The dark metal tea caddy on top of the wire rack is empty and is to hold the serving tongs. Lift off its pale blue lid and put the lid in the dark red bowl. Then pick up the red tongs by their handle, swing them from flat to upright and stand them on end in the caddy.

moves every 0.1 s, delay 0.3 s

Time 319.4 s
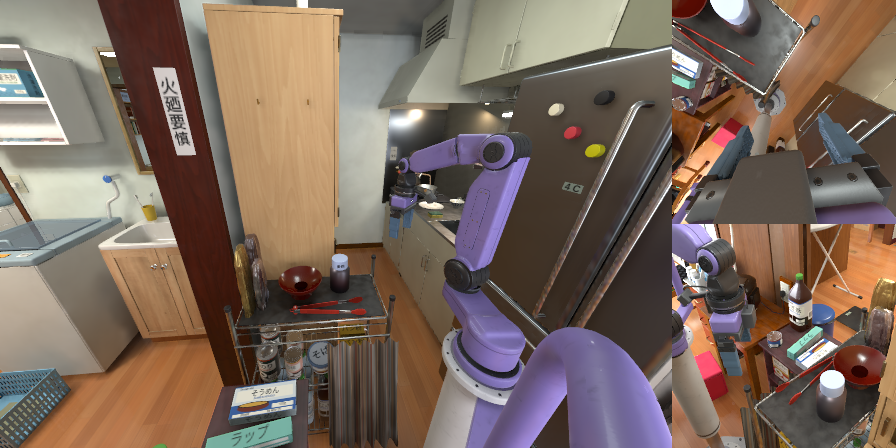C524 R553581423500600500563500577094e581508364

hold
R492504503501498502500
R479509509502494504500
R467515514503490507500
R457520518504487509500
R452522519504486510500
R451523519504485511500
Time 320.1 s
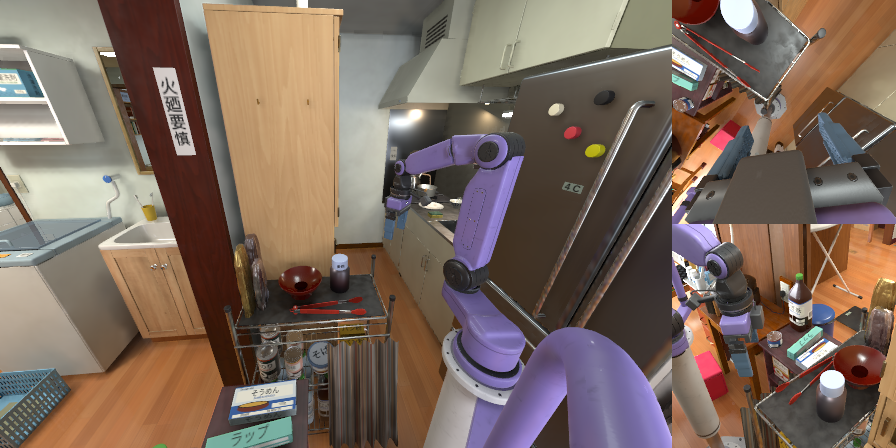C524 R547584426496600502558501581094e580507366

R452525519505485511500
R453527518505485511500
R456530517505485511500
R460533516505486511500
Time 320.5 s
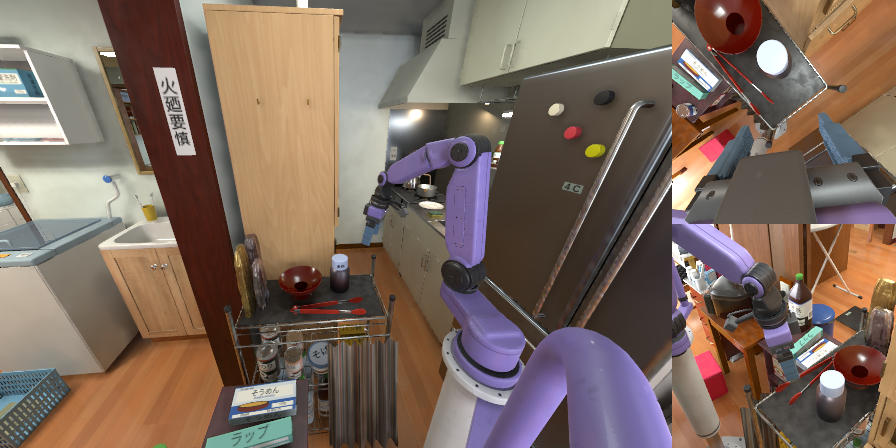C524 R526594434479598505539504592094e571509378

R469531513504488509500
R479525508503491507500
R489516504502495505500
R496507502501498502500
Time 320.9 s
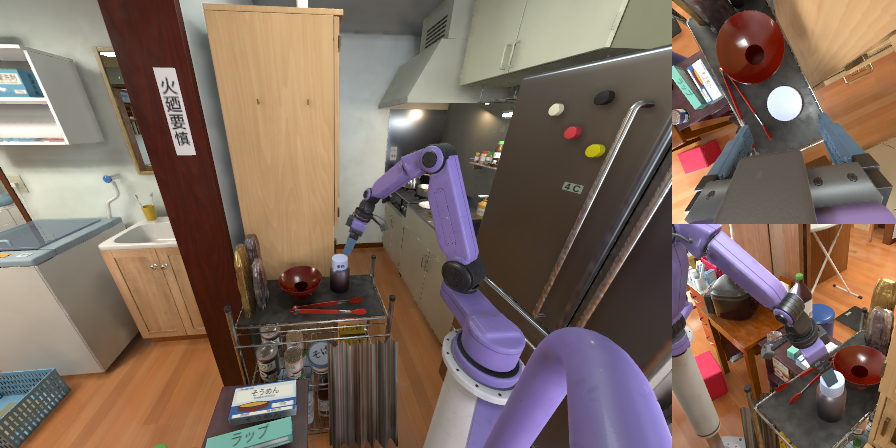C524 R507608441463593505518502598094e561515392

hold
hold
R499501500
R497508500
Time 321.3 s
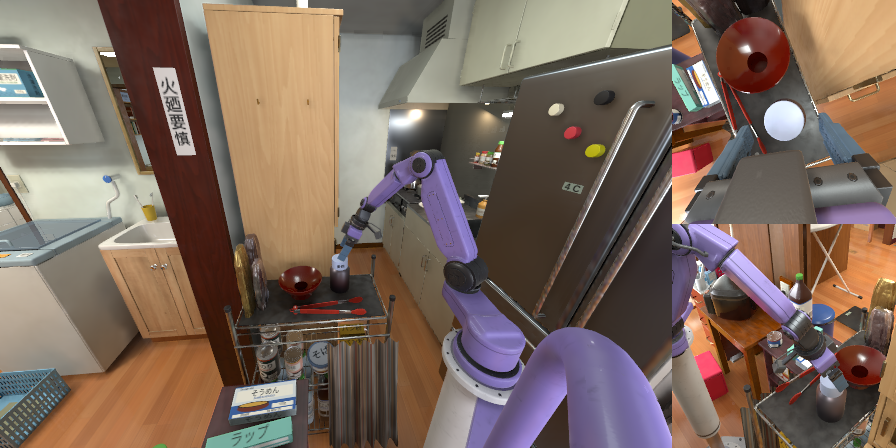C524 R503613443458591504511500599094e557519398

R495515500
R495518500
R495517501
R497514501
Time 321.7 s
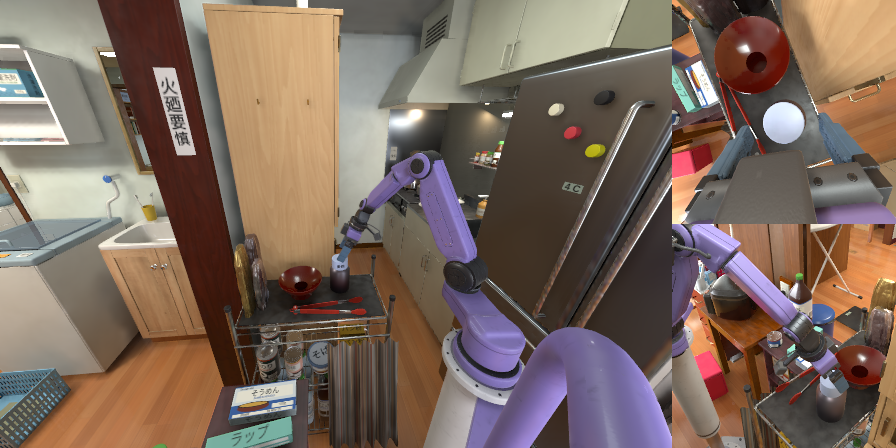C524 R502616443458591504511500599094e556520399

R498511501
R499506500
hold
hold
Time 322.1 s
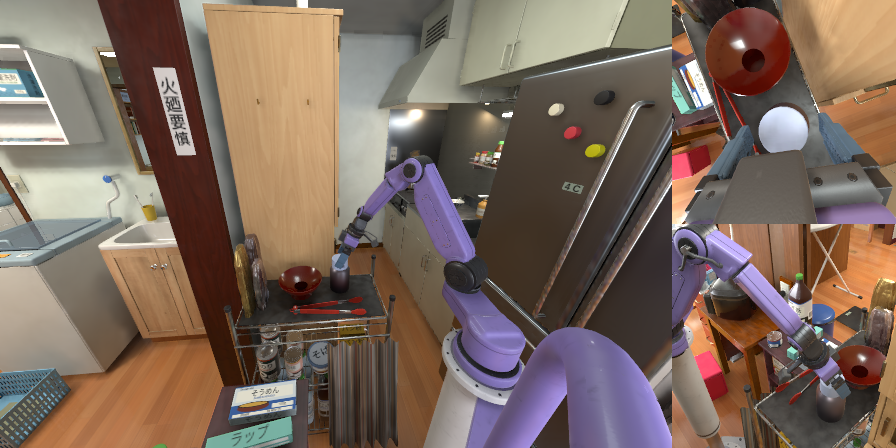C524 R500623443458591504511500599094e553523402

R500500500500500500464
hold
hold
hold
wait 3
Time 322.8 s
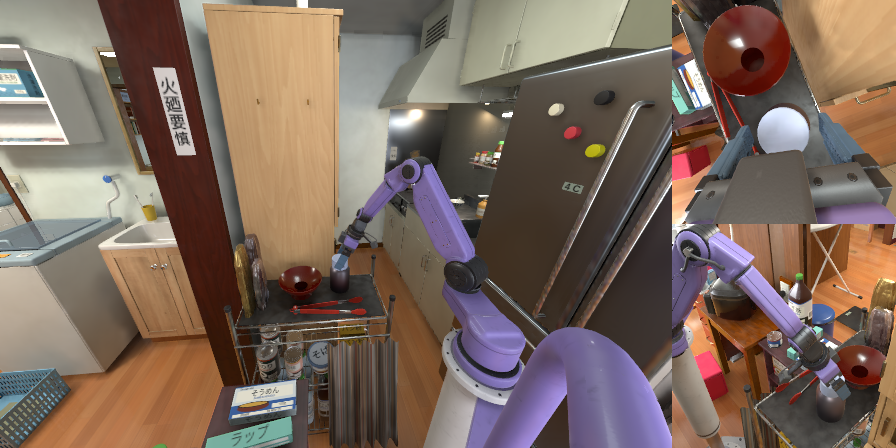C524 R500624443458591504511500599094e552524403

hold
R500490500500500500492
R497481500
R484481497
R470486493
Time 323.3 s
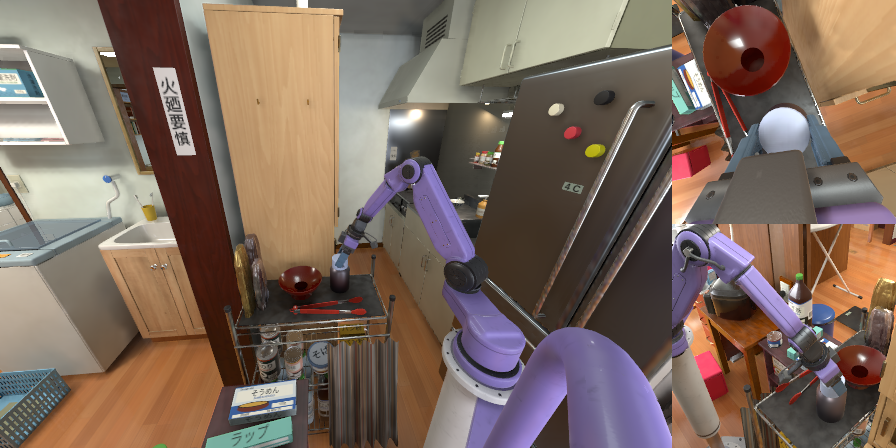C524 R500624443458591504511500599064e552524403

R460493491
R455500491501500501500
R454505490
R455508490
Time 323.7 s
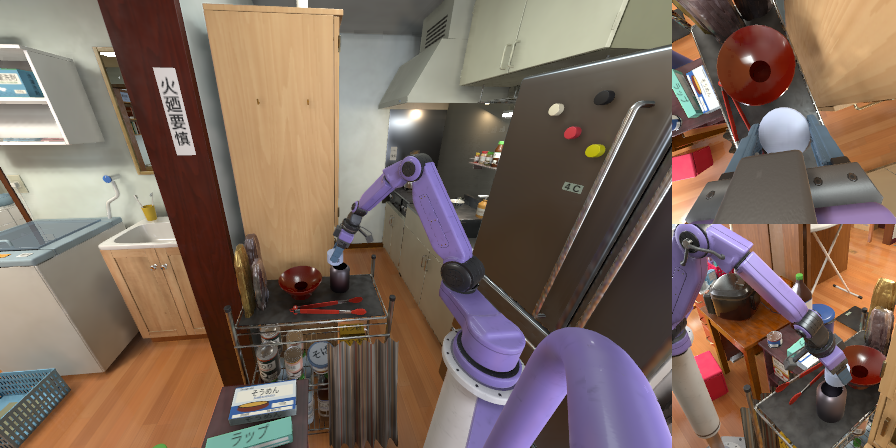C524 R493616442458591504511500599064e550522399

R458513491
R462517493
R473516495
R484513496
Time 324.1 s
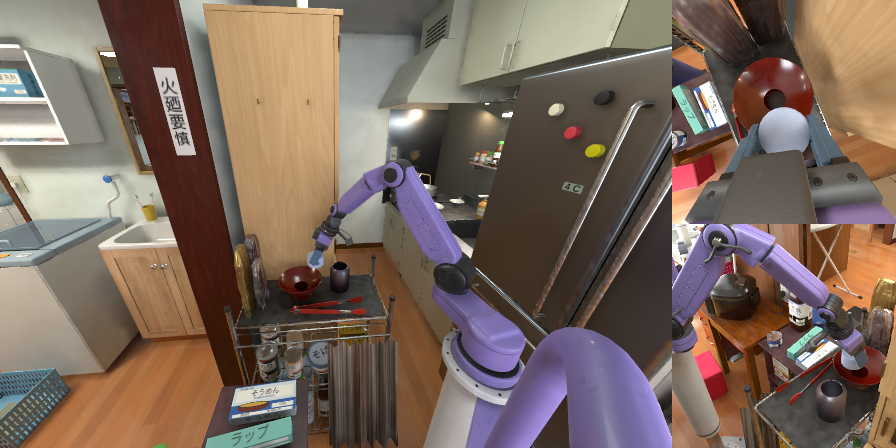C524 R473618437458590505511499599064e537526398

R492508498
hold
hold
hold
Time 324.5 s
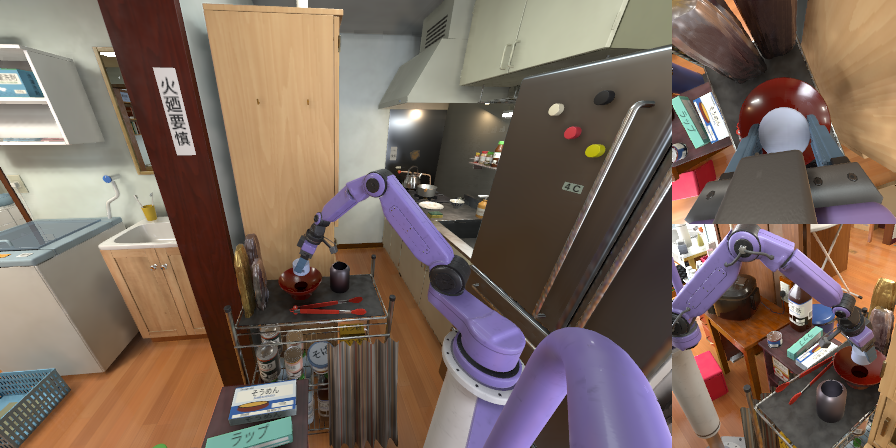C524 R461625435458590505511499599064e526532398

hold
R501513500
R501525500
R500530500499500500500
R500529500
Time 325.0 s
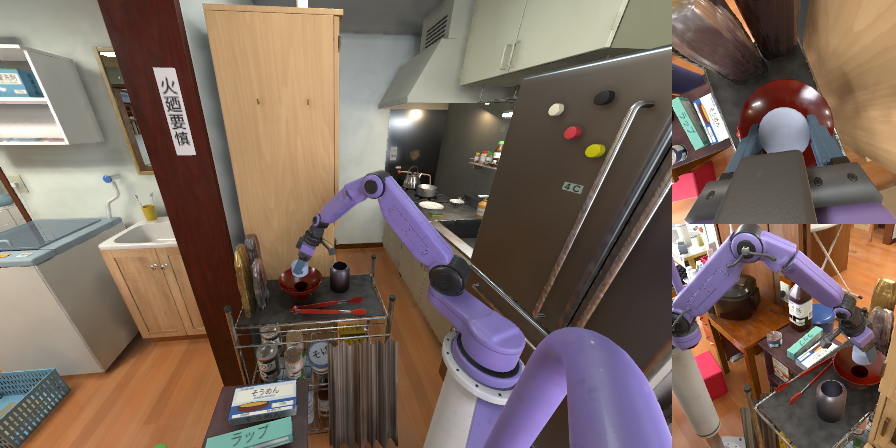C524 R460626434457590505511499599064e526533398

R500522500
R500513500500500499513
R500506500
hold
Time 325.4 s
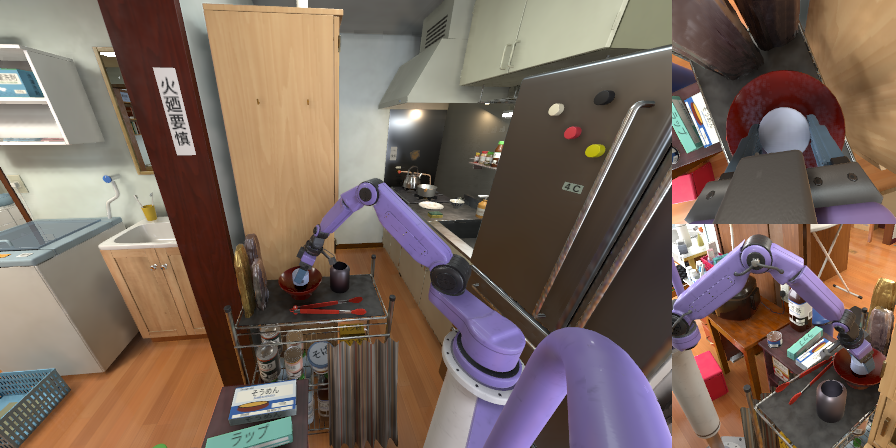C524 R460638434458590504511500599064e522540402

hold
R501500500
hold
hold
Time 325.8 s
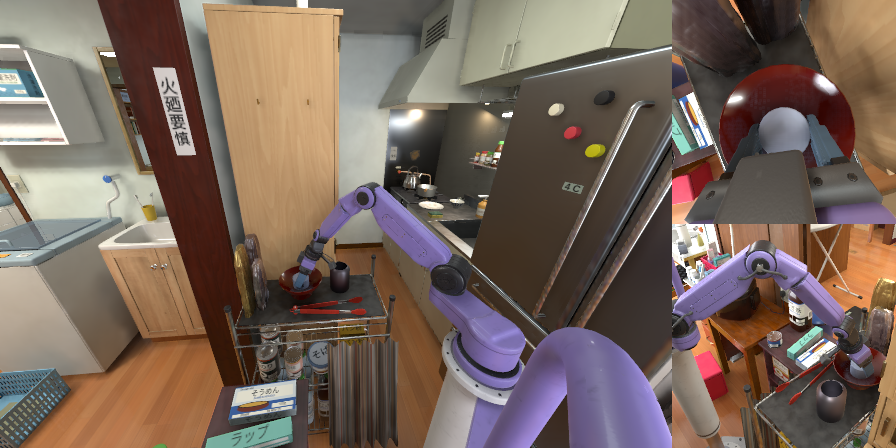C524 R460641434458591504511500599075e521542402

hold
R500487500
R502473498
R511471488500498494500
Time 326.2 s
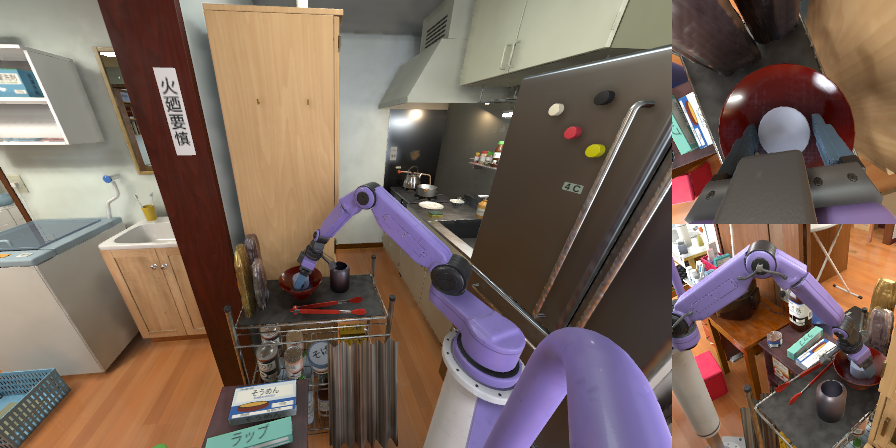C524 R460641434458591504511500599077e521542402

R520476478500495488476
R528487470500493485500
R533498465500492484500
R534505463500492483500
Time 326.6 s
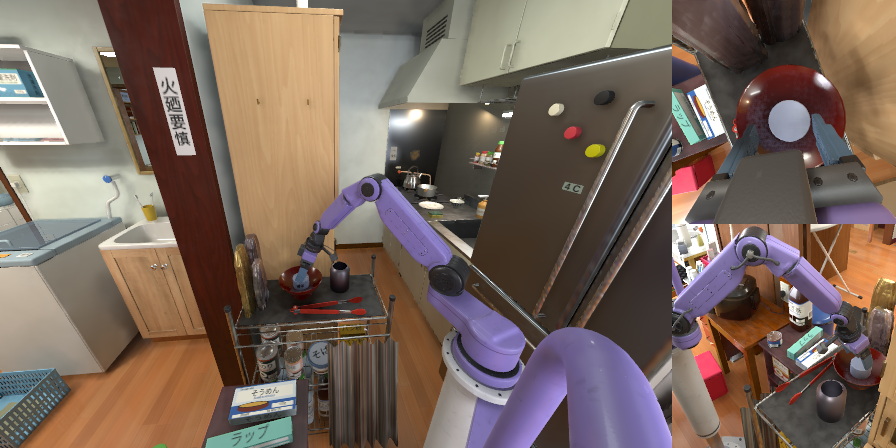C524 R464631431464593503508499600077e524535399

R532510465499493483500
R526524473499494486500
R518536482500495490500
R509534490500497495500
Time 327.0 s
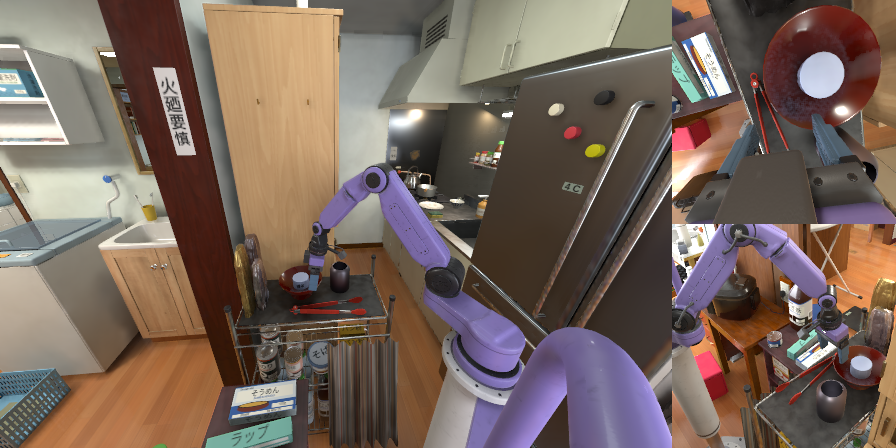C524 R478631416487599501496498600077e525526390

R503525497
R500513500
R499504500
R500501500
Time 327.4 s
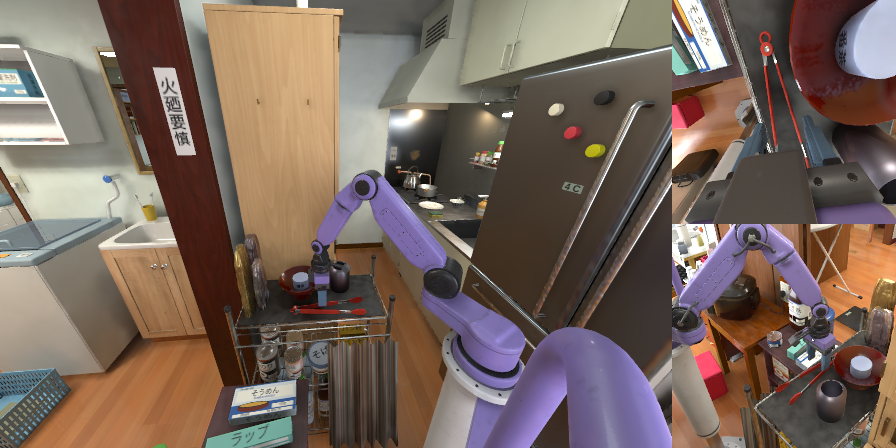C524 R485644409499600500490500600053e518531389

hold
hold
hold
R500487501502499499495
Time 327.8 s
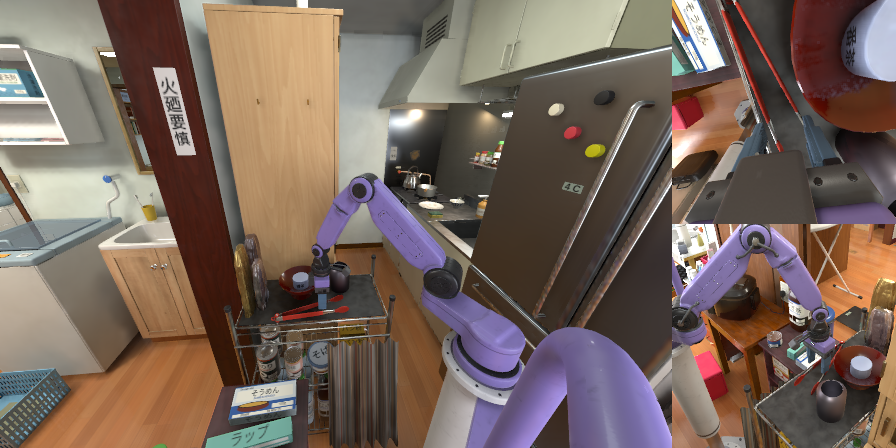C524 R485646409499600500490500600053e517533390

R498475500504498497500
R489470495507495496500
R478472489509493495500e497490476
R468483482511493495500
R463497480511493495500
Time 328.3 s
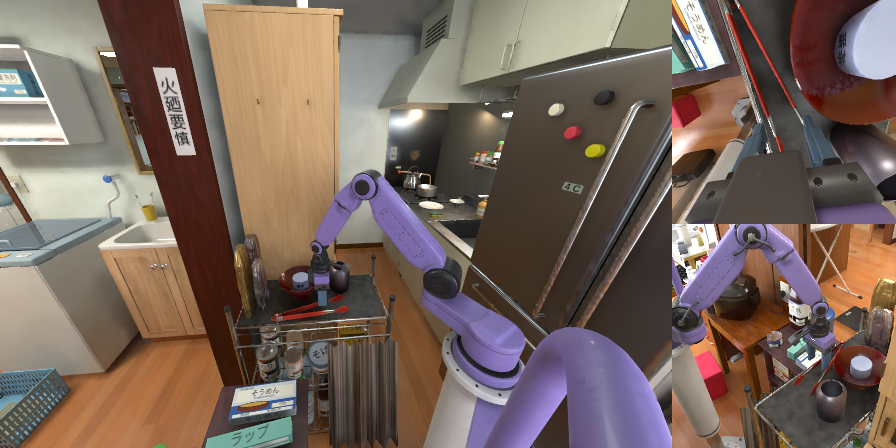C524 R484641409501600503489497599053e518529387

R463512482510493495500
R468522489509494496500
R482523497505497498500
R495519503
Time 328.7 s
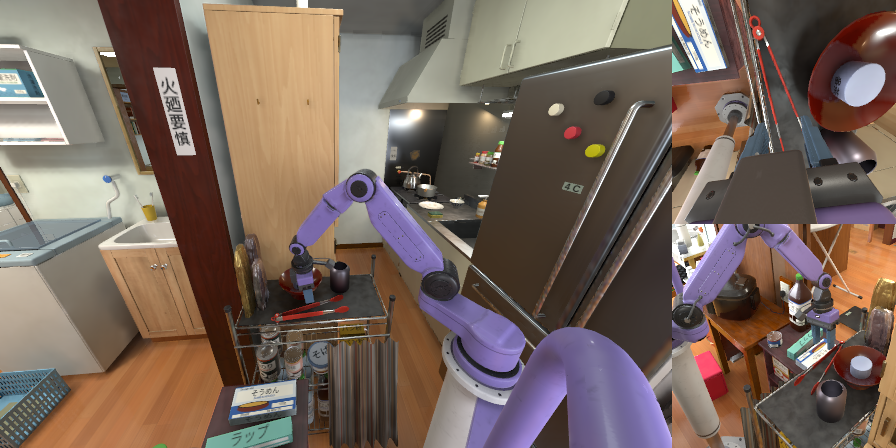C524 R472633402507598519478483596048e512529376

R499512504500500500500
R500505502
hold
hold
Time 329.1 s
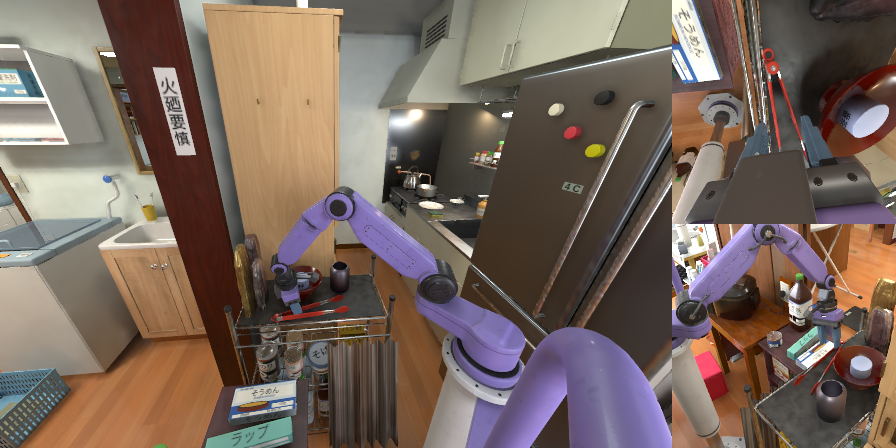C524 R463642400510596528472476593048e501538372

hold
R501508502500499500500
R502516504
R503518505
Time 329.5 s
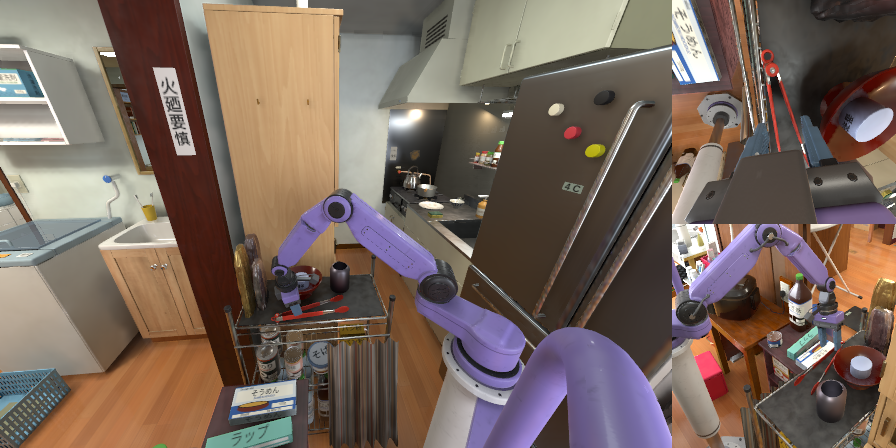C524 R463644400510596528472476593048e500539373

R502515504
R501513504
R501510503
hold
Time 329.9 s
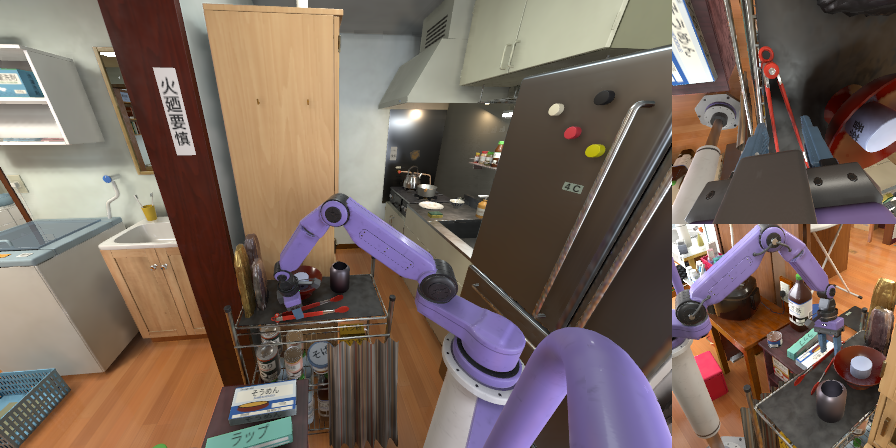C524 R464650402510596528471476593048e499542374

R500501500
hold
R500500500500500501460
R500500500500500501460
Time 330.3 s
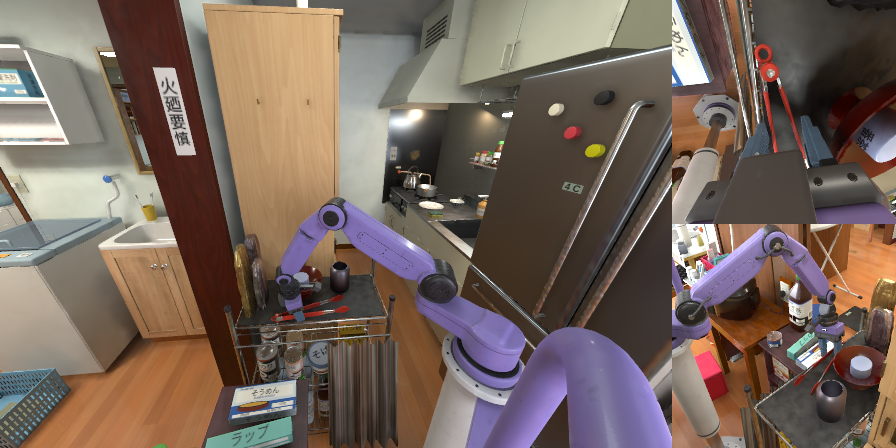C524 R464653403510596528471476593048e497545376

R500500500500500500460
hold
R500500500500500500490
R500501500500500500494
R500501500500500500490
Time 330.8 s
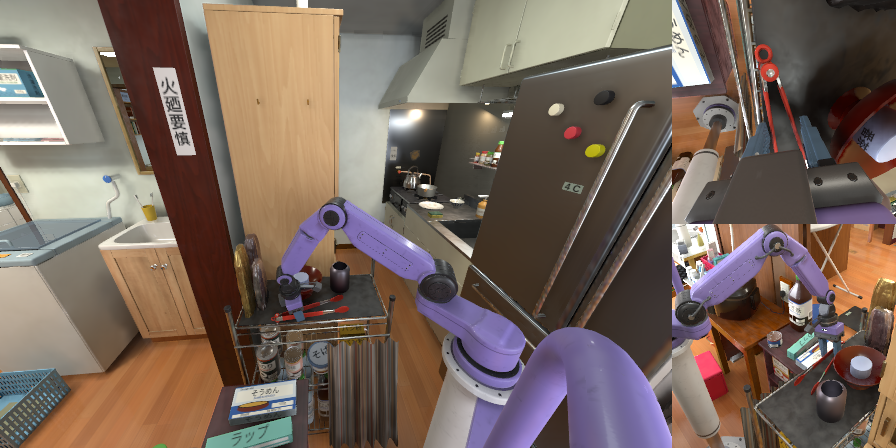C524 R464653403509596528471476593031e498545376

R500501500500500500490
R500501500500500500490
R500501500500500500493
R500501500500500500494
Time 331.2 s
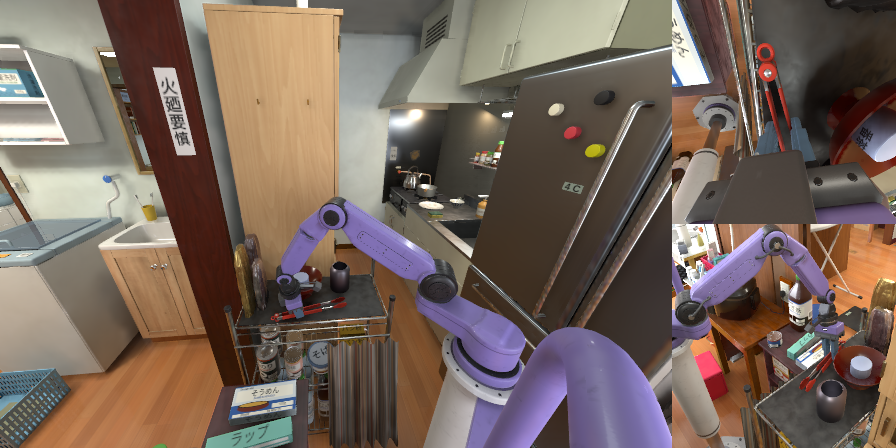C524 R464653403509596528471476593022e498545375

R500501500500500500494
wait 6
R500486500
R500470500
R499457500499500503500
R498450499497499506500
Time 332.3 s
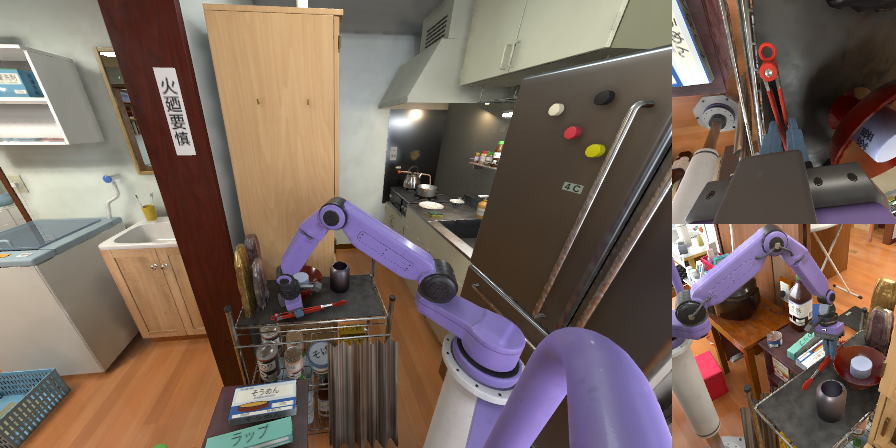C524 R464653403509596528471476593012e497545375

R497449499495499510500
R497452499494498514500
R498456500493498517500
R500459503492498517500
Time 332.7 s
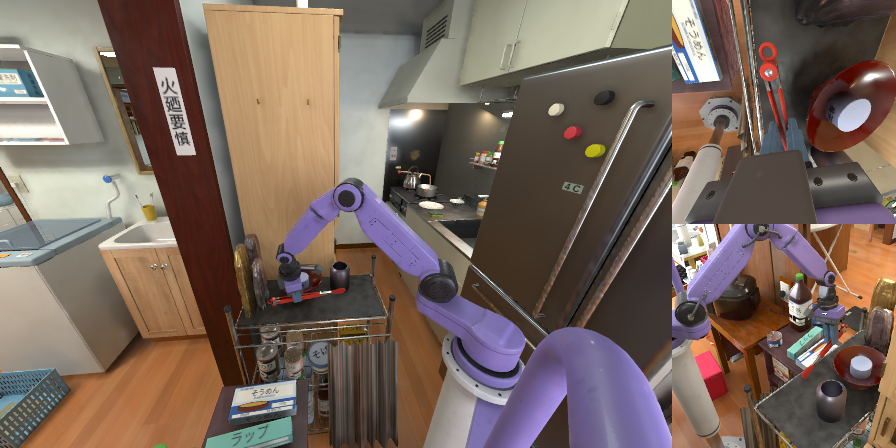C524 R463633402502597525472477593012e506533374

R504462506492497517500
R508464510493497517500
R512467514493498516500
R516470518492498516500
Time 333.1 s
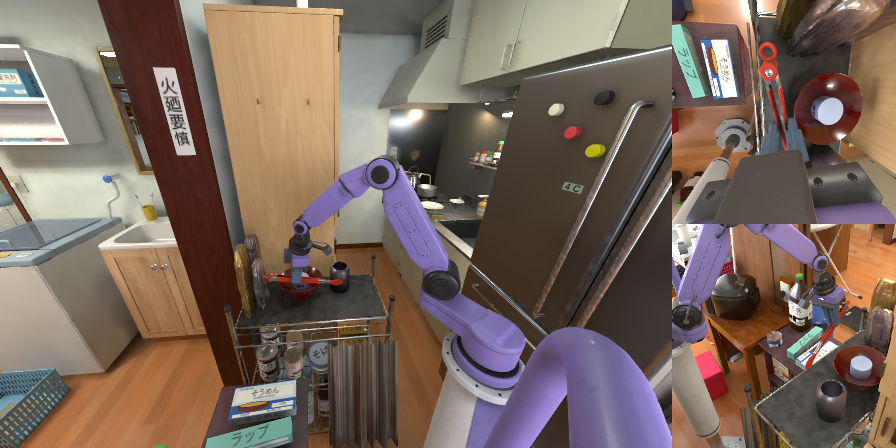C524 R463614403476596513474481595012e524520375

R520472522492497517500
R524474525492497517500
R526476527492497517500
R528478529493497517500
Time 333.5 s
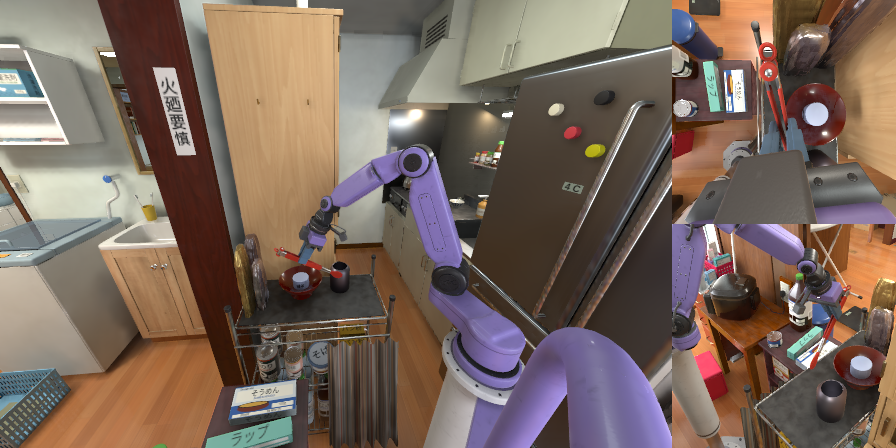C524 R469599410452588501476485596012e543514379

R529481529493498517500
R528483529492498517500e516502518
R527484529492498517500e510504521
R525486526493497517500e510507524
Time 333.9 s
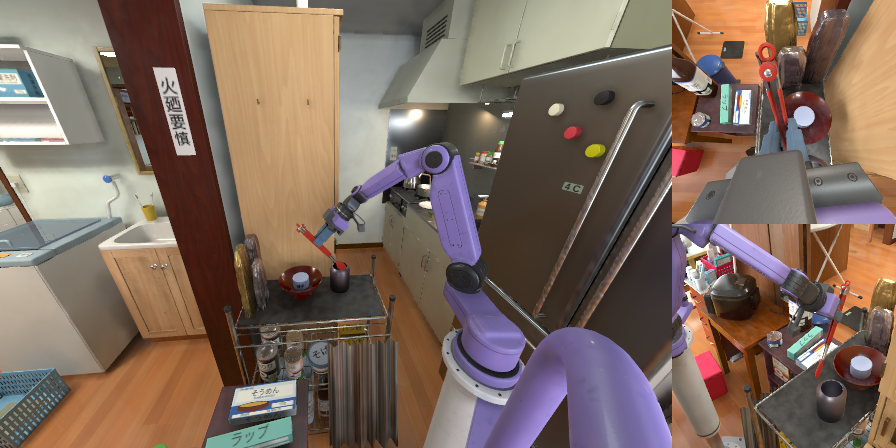C524 R481589423431572489475490596012e559514386

R523489524493498517500e509510526
R520490520493498517500e506511526
R516491515493498517500e505513525
R511492512493498516500
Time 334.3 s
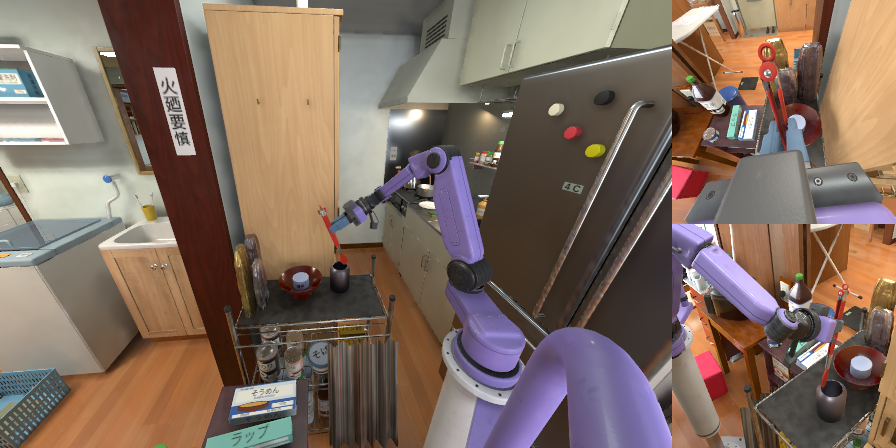C524 R493583435416549479473495596012e566516396

R508495508494498513500
R505497505496498509500
R503498503498499504500
R501499500499500501500
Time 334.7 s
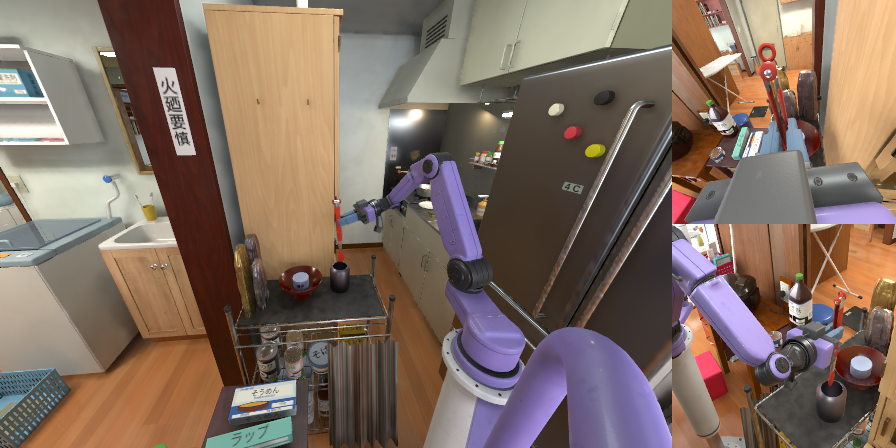C524 R499579442407524472471499596012e568522407

hold
hold
R500511501
R500522501
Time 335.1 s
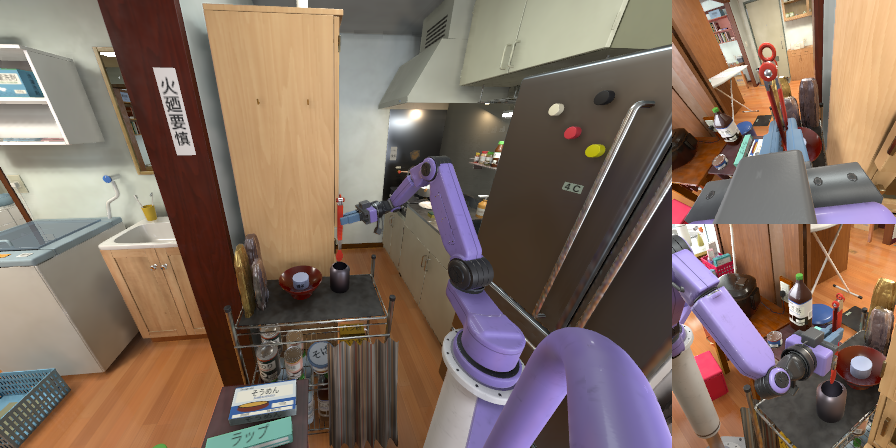C524 R501578442406518471470500595012e569524410

R500529501
R500535501
R501541500
R501543500
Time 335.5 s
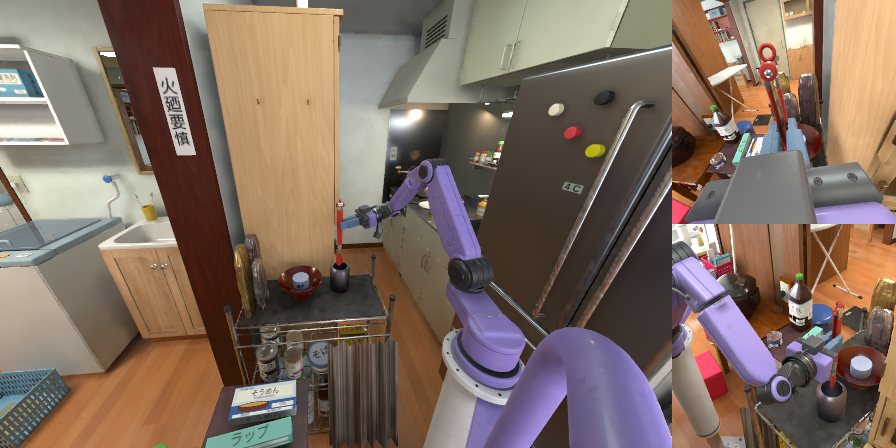C524 R501585443406518470470500595012e568526413

R500538500
R500530500
R500520500
R500513500
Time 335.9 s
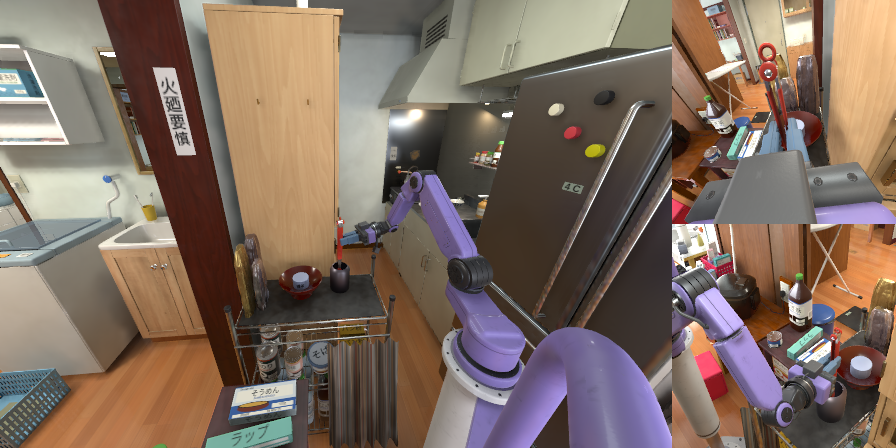C524 R501603443406518470470500595012e566536421

R500506500
hold
hold
R500500500
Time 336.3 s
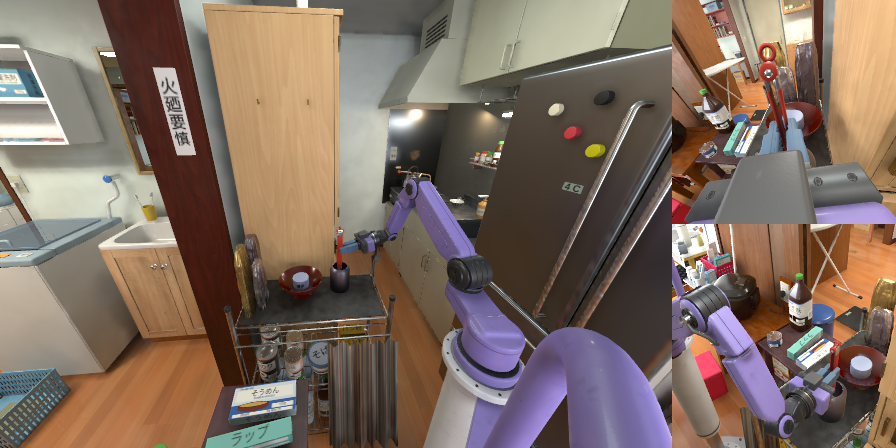C524 R501611443406518470470500595012e564543426

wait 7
R500500500500500500540
R500500500500500500540
R500500500500500500540
R500500500500500500540
R500500500500500500536
hold
hold
hold
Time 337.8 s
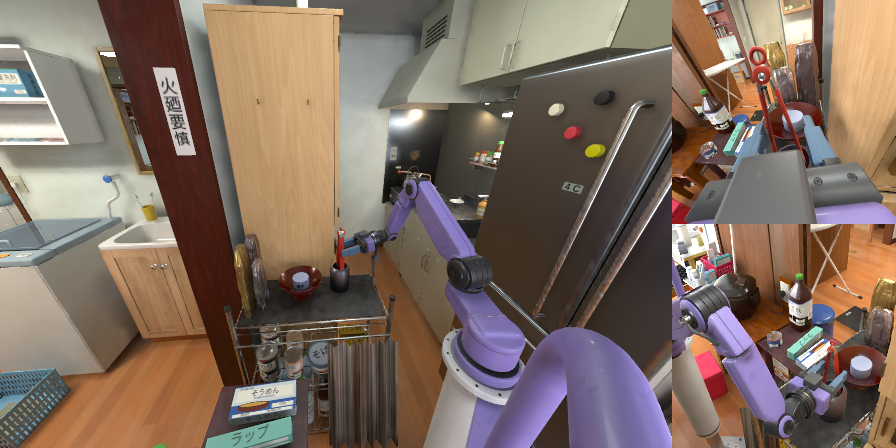C524 R501611443406518471470500595052e564543426

R502500501
R511499503500500499500
R522497507
R531495510
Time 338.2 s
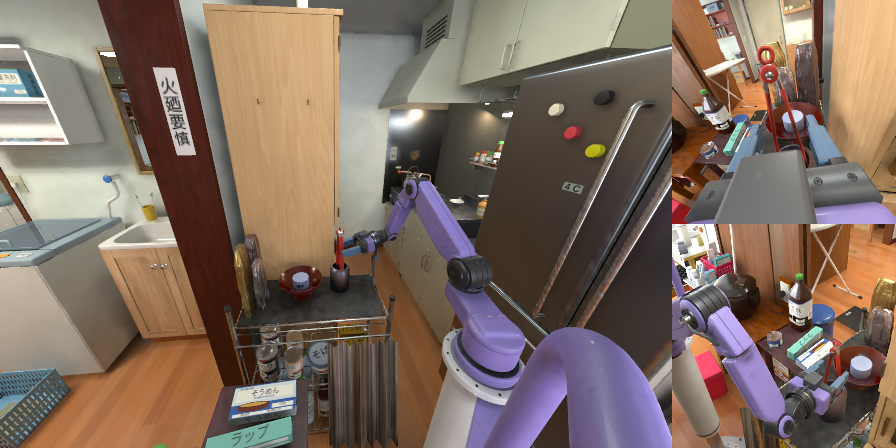C524 R501611443406518470470500595061e564543426

R534493510e520497503
R528494508e515497502
R518497505
R509499503
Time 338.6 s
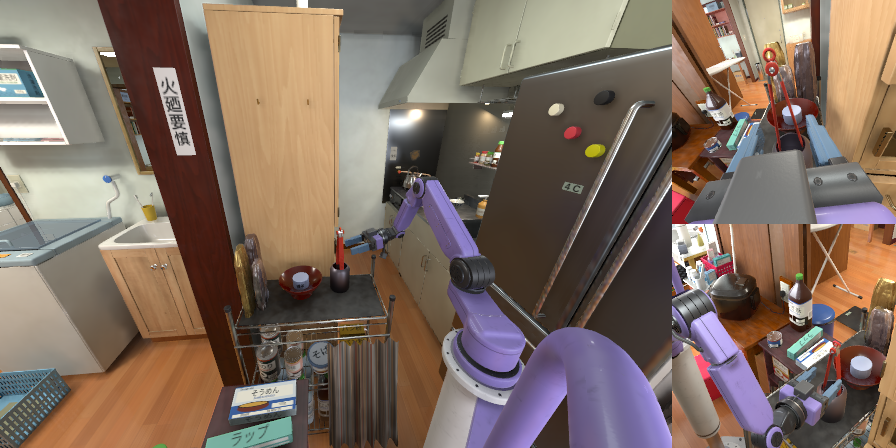C524 R512609446406519471470500595061e570542427

hold
hold
hold
hold
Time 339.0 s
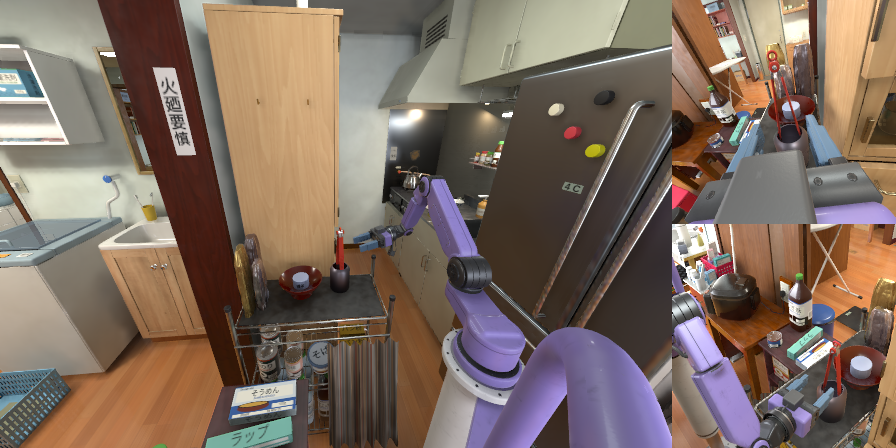C524 R518608449406519471470500595061e576541427

hold
hold
hold
hold
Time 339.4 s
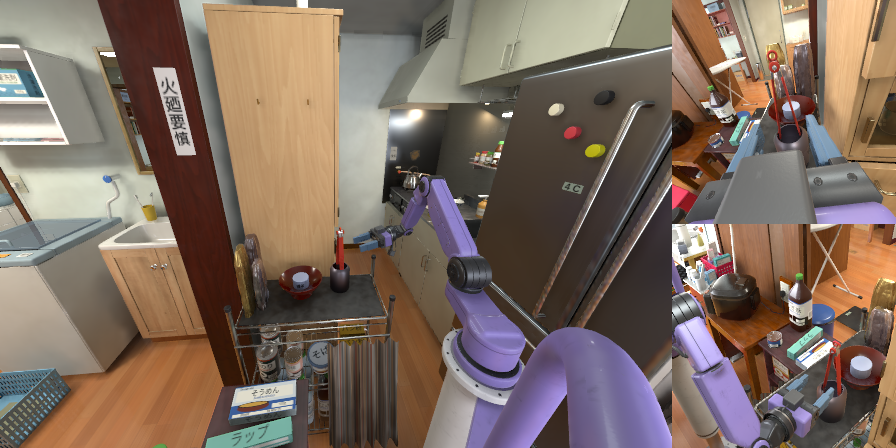C524 R518608448406519470470500595061e576541427

hold
hold
hold
hold
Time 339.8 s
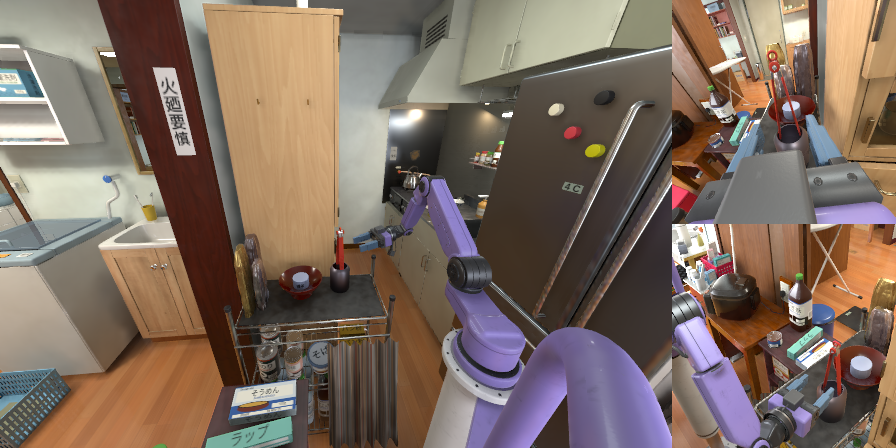C524 R518608448406519470470500595061e575541427

done
